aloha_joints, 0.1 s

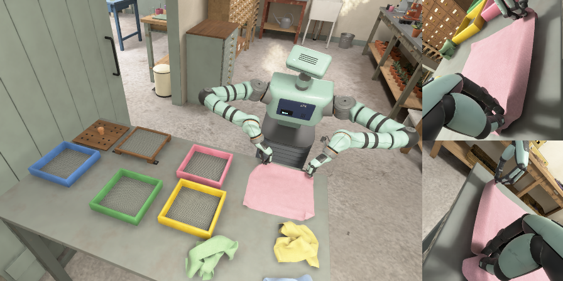R joints 93 71 -70 120 107 -57 15, 498 -94 41, 0 0 -100, 35 94 0, 0, tips 12 33 103, 17 44 105, 4 45 104. L joints 88 76 -64 129 87 -66 58, 500 126 41, 1 0 -100, -75 66 -1, 0, tips 13 -37 102, 18 -47 105, 3 -45 104. Torso joints 111. Base. Camera 1404 -91 858, -74 -22 -63, -32 94 4
[1.528, 1.323, -1.124, 2.257, 1.512, -1.156, 1.007, 0.00, 0.013, -0.037, 0.102, 0.018, -0.047, 0.105, 0.003, -0.045, 0.104, 1.624, 1.245, -1.217, 2.088, 1.876, -0.995, 0.263, 0.00, 0.012, 0.033, 0.103, 0.017, 0.044, 0.105, 0.004, 0.045, 0.104, 0.111, 0.000, 0.000, 0.000]

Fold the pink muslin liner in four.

[1.524, 1.325, -1.125, 2.263, 1.508, -1.155, 1.011, 0.00, 0.014, -0.044, 0.099, 0.018, -0.039, 0.102, 0.003, -0.045, 0.103, 1.625, 1.242, -1.218, 2.087, 1.885, -1.000, 0.259, 0.00, 0.014, 0.044, 0.099, 0.018, 0.037, 0.101, 0.004, 0.042, 0.103, 0.111, 0.000, 0.000, 0.000]
